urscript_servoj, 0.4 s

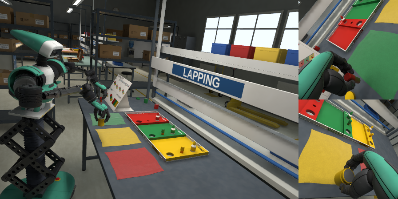R joints 101 67 -96 129 55 -72 71, 466 -192 979, 1 1 -100, 100 -5 1, 35, tips 15 20 124, 24 70 126, 6 70 126, -10 42 56, -22 42 51. L joints 67 89 -60 140 63 -66 51, 402 250 988, -1 0 -100, -99 11 1, 14, tips 15 -29 124, 23 -57 125, 6 -59 126, -10 -43 56, -22 -42 51. Torso joints 261. Base. Camera 614 -1423 1491, 11 96 -27, 99 -8 11
servoj([1.7572, 1.1760, -1.6810, 2.2550, 0.9629, -1.2608, 1.2410]) # right
rq_move(162) # right
set_thumb([0.015, 0.020, 0.124]) # right
set_index([0.024, 0.070, 0.126]) # right
set_middle([0.006, 0.070, 0.126]) # right
set_ring([-0.010, 0.042, 0.056]) # right
set_little([-0.022, 0.042, 0.051]) # right
servoj([1.1651, 1.5554, -1.0431, 2.4489, 1.1013, -1.1487, 0.8858]) # left
rq_move(218) # left
set_thumb([0.015, -0.029, 0.124]) # left
set_index([0.023, -0.057, 0.125]) # left
set_middle([0.006, -0.059, 0.126]) # left
set_ring([-0.010, -0.043, 0.056]) # left
set_little([-0.022, -0.042, 0.051]) # left
set_torso([0.261])
set_base([0.000, 0.000, 0.0000])

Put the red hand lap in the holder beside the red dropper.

servoj([1.7573, 1.1732, -1.6808, 2.2524, 0.9641, -1.2612, 1.2408]) # right
rq_move(201) # right
set_thumb([0.016, 0.034, 0.122]) # right
set_index([0.023, 0.063, 0.124]) # right
set_middle([0.006, 0.063, 0.124]) # right
set_ring([-0.010, 0.042, 0.057]) # right
servoj([1.1652, 1.5545, -1.0431, 2.4462, 1.1027, -1.1487, 0.8835]) # left
rq_move(254) # left
set_thumb([0.015, -0.042, 0.120]) # left
set_index([0.023, -0.052, 0.124]) # left
set_middle([0.005, -0.052, 0.123]) # left
set_ring([-0.010, -0.042, 0.056]) # left
set_base([0.077, -0.089, 0.1063])
